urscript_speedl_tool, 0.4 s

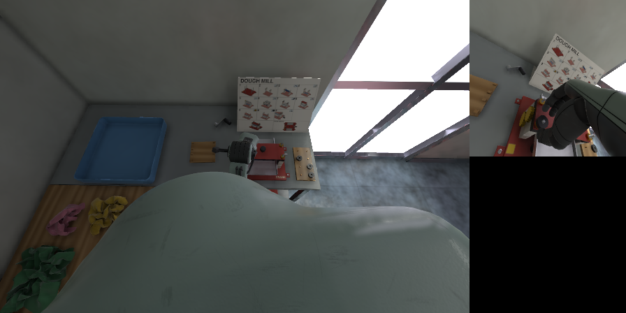R 41 738 396, 0 100 0, 33 0 95, 37, tips 19 28 149, 31 84 150, 8 85 149, -13 49 79. Base. Camera 1699, 0 89 45, 100 0 0

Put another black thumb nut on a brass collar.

speedl(in_tool([-0.132, 0.063, -0.085, -0.01, 0.00, -0.49]), a=5)
rq_move(171)
set_thumb([0.000, 0.000, 0.000])
set_index([0.000, 0.000, 0.000])
set_middle([0.000, 0.000, 0.000])
set_ring([0.000, 0.000, 0.000])
set_base([0.000, 0.000, 0.000])
